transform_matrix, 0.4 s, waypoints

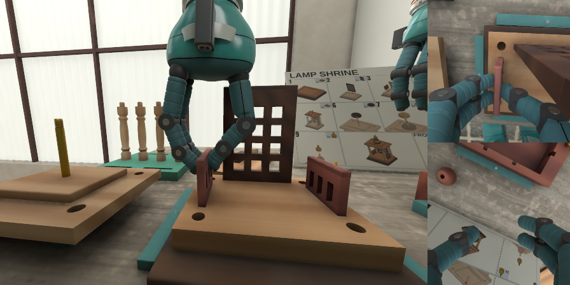R 399 -404 151, 0 0 -100, -22 98 0, 45, tips 0 -32 145, 12 30 146, -12 30 146. L 354 -28 77, 2 4 -100, -26 -96 -5, 1, tips 0 8 145, 12 -10 146, -12 -10 147. Base. Camera 183 -13 117, 98 -14 -14, -14 -99 0
right matrix: -0.975 -0.221 -0.001 0.399 -0.221 0.975 0.002 -0.404 0.001 0.002 -1.000 0.151; gripper: 0.045; thumb: 0.000 -0.032 0.145; index: 0.012 0.030 0.146; middle: -0.012 0.030 0.146
left matrix: 0.966 -0.259 0.023 0.354 -0.260 -0.965 0.045 -0.028 0.011 -0.049 -0.999 0.077; gripper: 0.001; thumb: 0.000 0.008 0.145; index: 0.012 -0.010 0.146; middle: -0.012 -0.010 0.147
base: 0.000 0.000 0.000

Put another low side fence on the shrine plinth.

right matrix: -0.975 -0.221 -0.002 0.400 -0.221 0.975 0.001 -0.404 0.001 0.002 -1.000 0.151
left matrix: 0.966 -0.258 0.023 0.354 -0.259 -0.965 0.045 -0.028 0.010 -0.050 -0.999 0.071; gripper: 0.000; thumb: 0.000 -0.019 0.128; index: 0.012 0.015 0.133; middle: -0.012 0.015 0.133
